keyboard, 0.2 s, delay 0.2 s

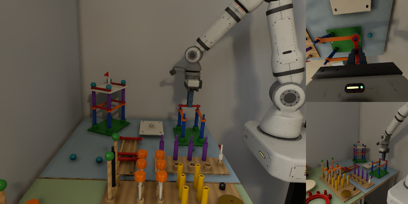R 180 302 979, 0 100 0, -1 0 100, 11. Camera 433, 1 29 96, 100 -4 0

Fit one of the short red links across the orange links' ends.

> f4 x11
